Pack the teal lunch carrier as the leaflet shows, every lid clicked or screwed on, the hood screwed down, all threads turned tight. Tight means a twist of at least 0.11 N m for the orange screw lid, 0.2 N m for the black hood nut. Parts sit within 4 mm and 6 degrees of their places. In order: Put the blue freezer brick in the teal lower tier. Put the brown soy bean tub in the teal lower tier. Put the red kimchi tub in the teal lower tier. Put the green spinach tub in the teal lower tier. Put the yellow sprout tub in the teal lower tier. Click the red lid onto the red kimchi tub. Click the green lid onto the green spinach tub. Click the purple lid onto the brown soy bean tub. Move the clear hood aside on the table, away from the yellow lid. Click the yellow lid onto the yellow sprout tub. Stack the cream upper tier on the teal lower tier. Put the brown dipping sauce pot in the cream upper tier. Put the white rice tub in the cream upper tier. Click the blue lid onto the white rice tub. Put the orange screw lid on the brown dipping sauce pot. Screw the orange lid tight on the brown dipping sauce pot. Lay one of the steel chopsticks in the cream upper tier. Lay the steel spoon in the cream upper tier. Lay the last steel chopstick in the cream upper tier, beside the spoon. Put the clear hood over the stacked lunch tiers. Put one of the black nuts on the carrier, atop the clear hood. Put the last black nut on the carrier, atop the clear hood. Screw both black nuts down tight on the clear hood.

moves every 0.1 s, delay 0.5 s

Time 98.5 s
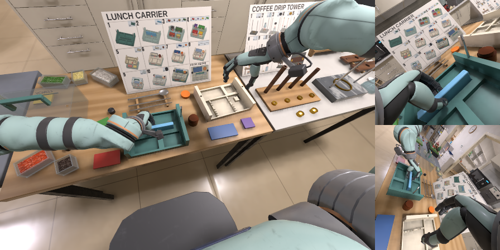C559 R542573333500600500411500545055t512505605i518573606m503573605e618519276 L473616314521598507515504401013t513474604i518448605m504449604e395559272

hold
hold
hold
hold
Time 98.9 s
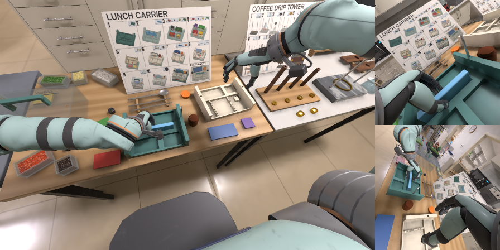C559 R542573332500600500411500545055t512505605i518573606m503573605e618519276 L473616314521598507515504401023t513479604i518443605m504443605e395559272

hold
L500489500
L499479500t500503500i500497500m499497500
L499467499t500508500i500491500m499491500
L498458497500501500500t500513500i500486500m500486500
L491455494500505501500t500515500i500485500m500485500
L481458490501509502500
L472473485501513502500
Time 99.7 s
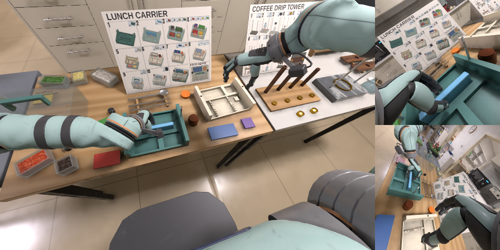C559 R542573332500600500411500545055t512505605i518573606m503573605e618519276 L473613315521598507515503401023t513479604i517443605m504443605e395558272

L466489482500516503500
L464498481500518504500
L464502481501518504500e471491453
L464503482501518503500
